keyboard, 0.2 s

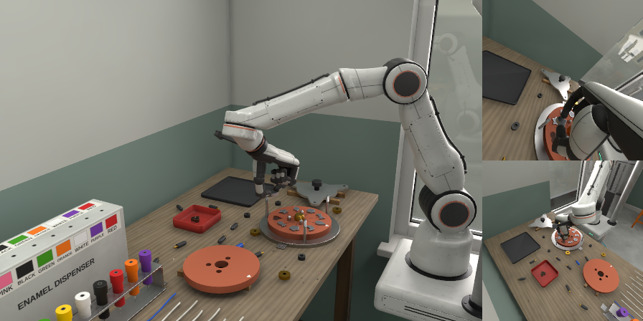R 91 550 1268, 4 100 5, 75 -6 66, 8, tips 25 46 155, 27 86 157, 9 64 89, -15 61 79, -31 60 72. Base. Camera 648, 0 33 95, 100 1 0

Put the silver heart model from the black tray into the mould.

> d8 f14 s28 q1 x8
